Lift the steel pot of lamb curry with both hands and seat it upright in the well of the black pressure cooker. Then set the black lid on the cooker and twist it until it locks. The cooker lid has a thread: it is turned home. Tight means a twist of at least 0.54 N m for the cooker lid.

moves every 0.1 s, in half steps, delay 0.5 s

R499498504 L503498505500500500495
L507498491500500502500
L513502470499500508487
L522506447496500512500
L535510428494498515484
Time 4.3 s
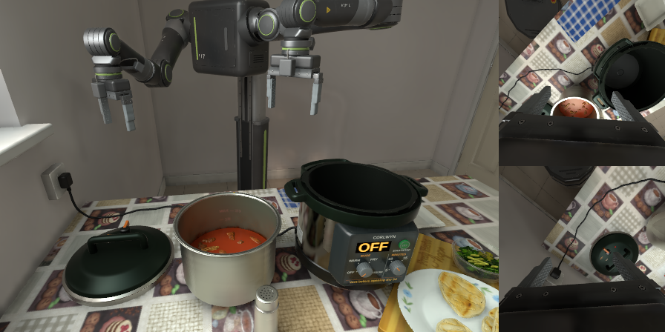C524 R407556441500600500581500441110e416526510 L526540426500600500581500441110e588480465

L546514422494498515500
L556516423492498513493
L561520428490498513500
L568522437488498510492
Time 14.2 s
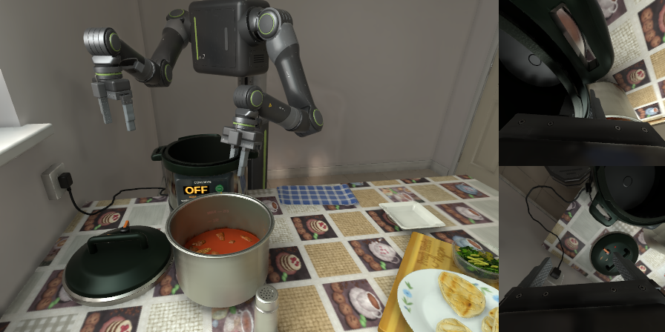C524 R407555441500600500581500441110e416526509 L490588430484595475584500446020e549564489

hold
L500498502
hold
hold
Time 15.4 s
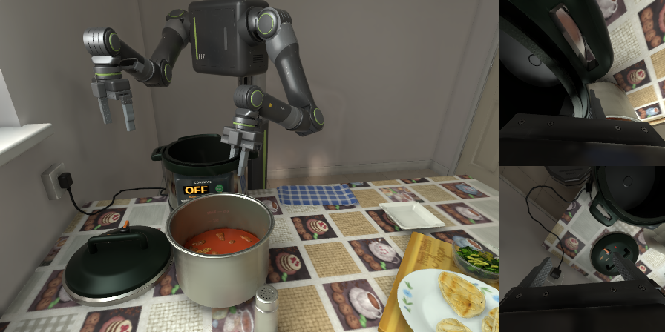C524 R407556441500600500581500441110e416526509 L490588431483595475584500445020e550564489

L499482508496498501500
L500460514496496501500
L503442521
L507434521
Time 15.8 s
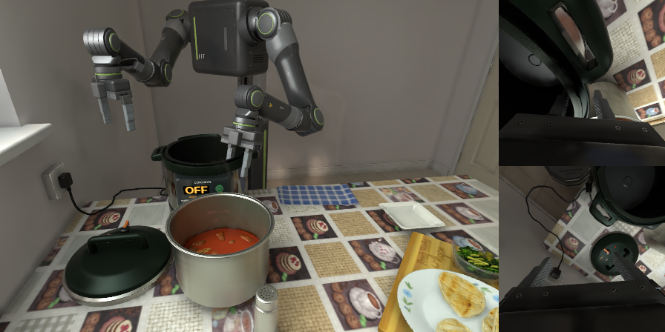C524 R407556441500600500581500441110e417526509 L490588430483595475584500446050e550563489

L511436520
L510444518
L506464513
hold
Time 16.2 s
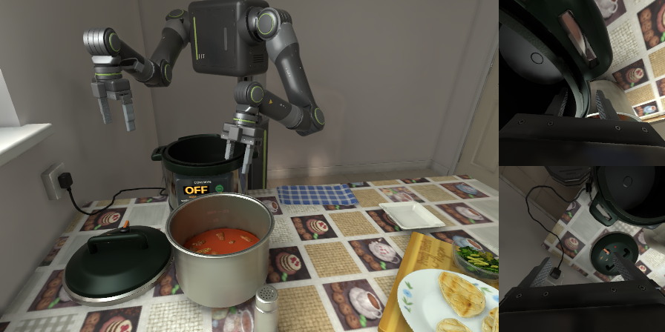C524 R407555441500600500581500441110e417526509 L490582432483595473585500447050e552562486

L499496504
hold
hold
hold
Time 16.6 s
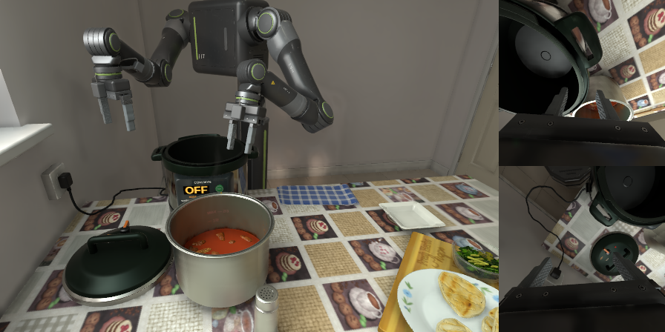C524 R407556441500600500581500441110e417526509 L492569436483595473585500447050e557556479

L500498502
L498500500
hold
L500498502
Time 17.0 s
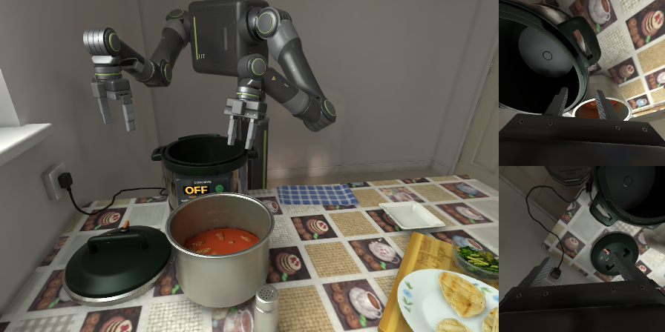C524 R407556441500600500581500441110e416526509 L492569436483595473585500447050e557555479

hold
hold
R502498500496492497500 L499494480500502498500
R503498494494482497496 L499490451501502494500
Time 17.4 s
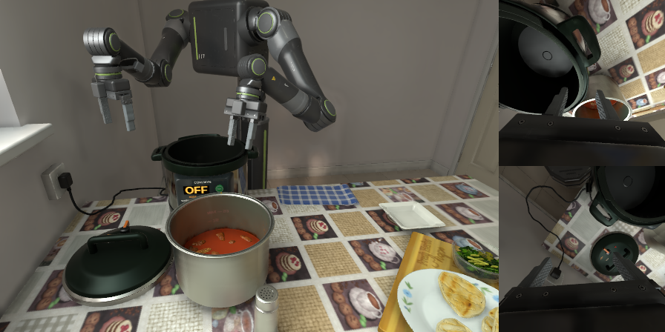C524 R407556441500600500581500441110e416526509 L492569436483595473585500447050e556556479

R504498488492476497500 L498484429499502492500
R504496486491470495494 L499476413499502492500
R506496487491466495500 L501468409501502494500
R508494487489466494500 L505462410501502496497
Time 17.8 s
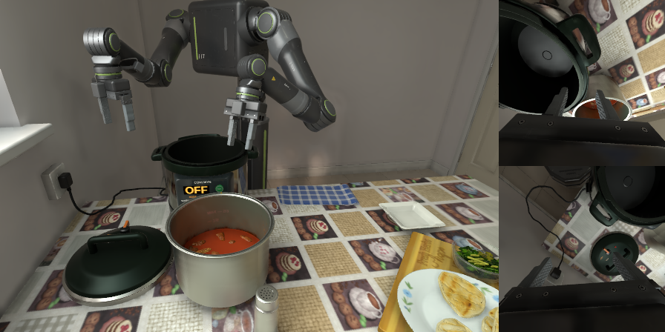C524 R407555441500600500581500442110e416526510 L492569435483595473585500447050e556555477

R510492487489468494497 L509456412501502496497
R510494487488468496495 L510450417500500498500
R510494485488466496500 L512444419502500500500
R510494487488466496497 L514440421502500502500
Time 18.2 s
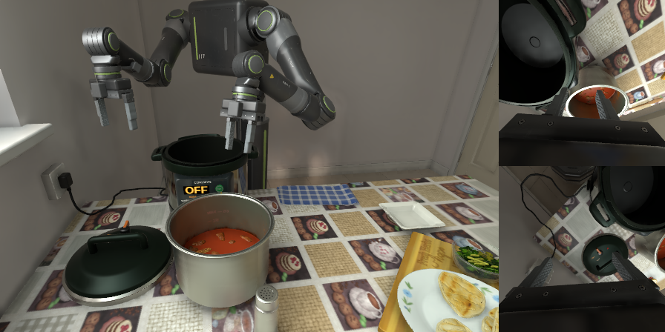C524 R408555438504600494591494460104e415526509 L492565417488596474584495445050e551547464

R512492488486468496500 L517436426499498504500
R514492488486468496500 L520432432499498506500
R512492490486468498500 L522426436501498506500
R512490490486468498495 L525424439501496508500
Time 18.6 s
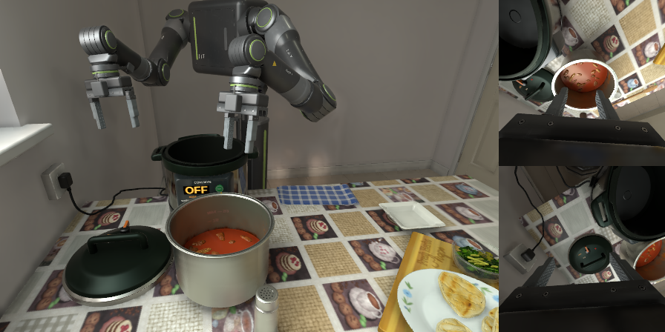C524 R410554434510599488598488485099e414525509 L494555397490597476583495445047e547535452

R512490488486468498500 L526422445500496512497
R514490488486468500500 L530420450500498514500
R514488488484468500500 L533418456500498514500
R514488490484468500495 L532420464500498516500
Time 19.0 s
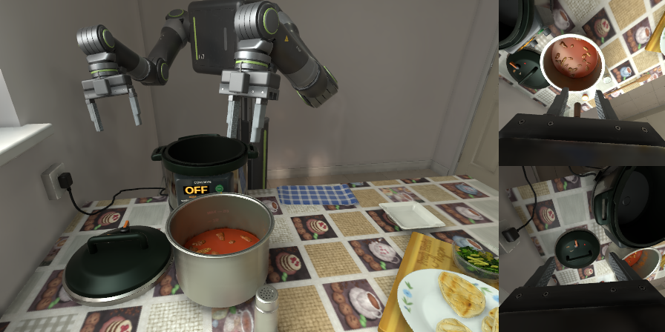C524 R413553430517597482598485512096e414524509 L498541380487597478584499445047e544522442

R514488490484468500500 L526434476500498514500
R514486490484470500497 L518454487499498510500
R514486490482470499500 L509476495
R516486490482470499500 L502490502498500502500
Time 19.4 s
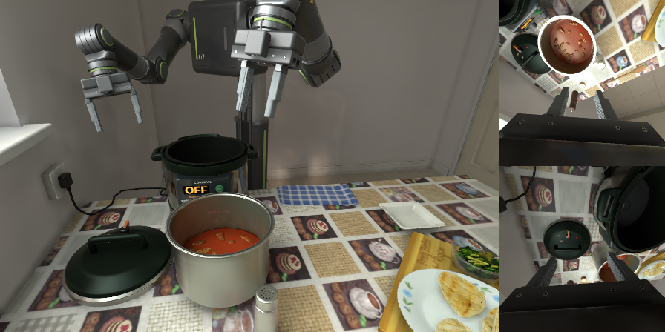C524 R416551426523595476592488538091e413523508 L504524367478595479584508447047e542506436

R516486490482470501500
R514486490482470501495
R516484490482470501500
R516482490480470501497
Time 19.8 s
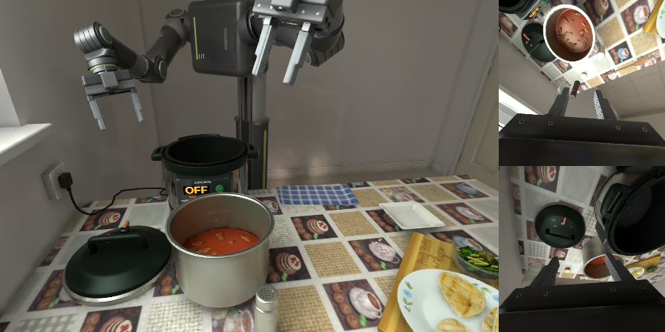C524 R419549422529591471579494560083e413522508 L510512361469593479584516448044e542498434

R516482490480472501500
R515484492479472503497
R515482492477472503500
R518480490477472503500
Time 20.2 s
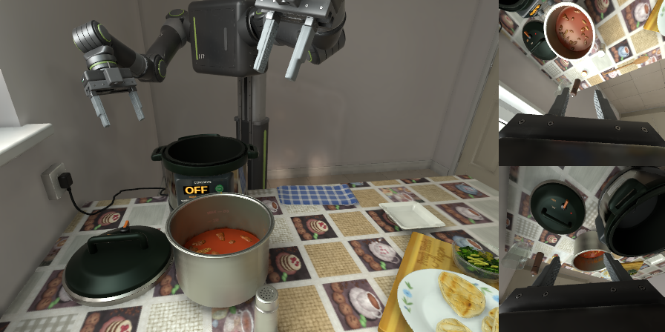C524 R422546419536587467563504578078e412521507 L510511361469592478584516448044e542498435

R516480490477474503500
R517480492477474503495
R515480492477474505500
R515480492477474505497
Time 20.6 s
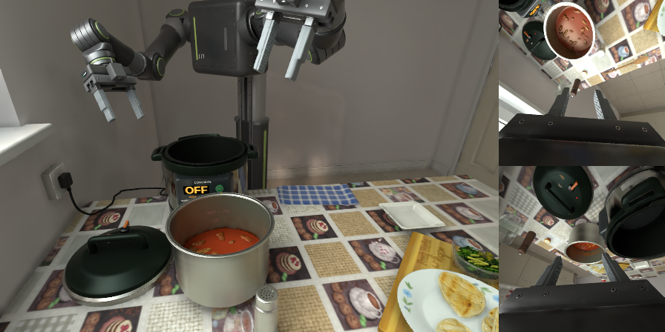C524 R426543416543582462543518588072e412520507 L510511361469592478584516448044e542498435

R515478492475476504500
R517478492475476504497
R517478492475476504500
R515478494473476504497 L501498504
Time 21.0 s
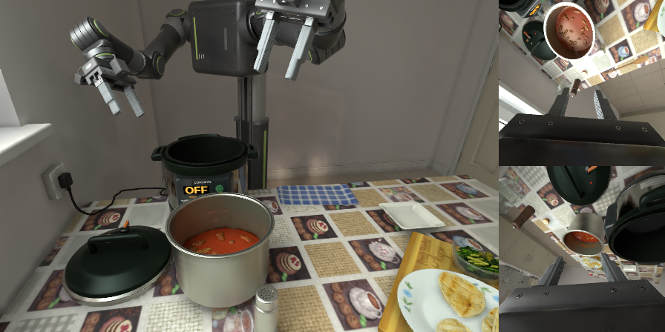C524 R430539413549576458524535591067e412518506 L510511361469592478584516448044e542498435

R515476494473478506500
R515476494473478506497
R517476492473478506500
R515478494473480506497
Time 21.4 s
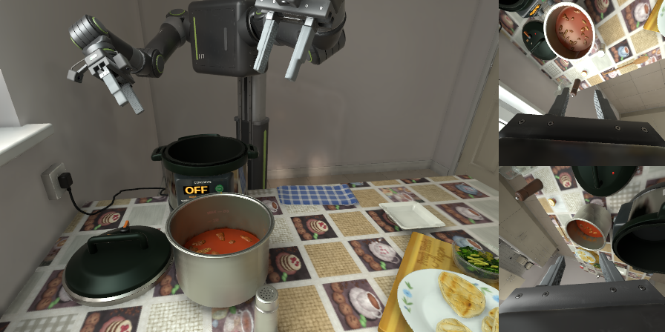C524 R433534410555570454505552585061e412516505 L510511361469592478584516448044e542498435

R515476494471480506500
R515474494471480506497
R515474494471482508500
R515474494471482508496 L499498506
